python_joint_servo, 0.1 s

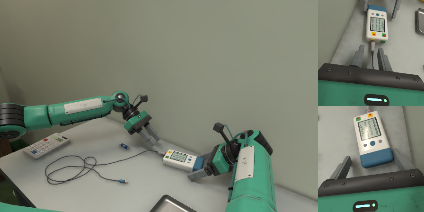R joints 47 38 -37 56 -81 87 -89, 692 -330 19, -1 75 -66, 100 1 -1, 98. L joints 55 0 -49 55 -98 64 -58, 708 -148 57, 1 -79 -61, -100 -2 2, 32. Torso joints 629. Camera 159 -461 458, 81 44 -38, 49 -87 3
right.servo_j([0.828, 0.660, -0.644, 0.973, -1.413, 1.527, -1.557])
right.gripper.move(0.098)
left.servo_j([0.951, 0.005, -0.859, 0.957, -1.717, 1.118, -1.019])
left.gripper.move(0.032)
torso.move(0.629)

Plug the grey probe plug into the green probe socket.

right.servo_j([0.827, 0.660, -0.644, 0.973, -1.412, 1.527, -1.558])
right.gripper.move(0.069)
left.servo_j([0.953, -0.019, -0.868, 0.927, -1.722, 1.105, -1.037])
